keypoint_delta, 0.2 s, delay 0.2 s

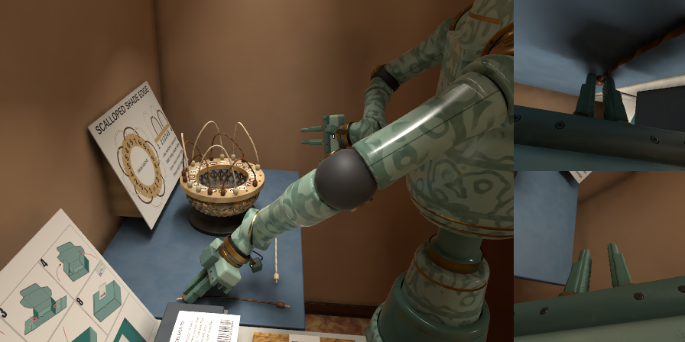R 159 450 1118, -76 29 57, -10 -93 34, 24. L -126 635 651, -69 70 -19, 26 -1 -97, 11. Base. Camera 651, 1 46 89, 100 -3 0

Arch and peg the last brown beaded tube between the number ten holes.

R500500500 L495477498510511515515511493 B500500500
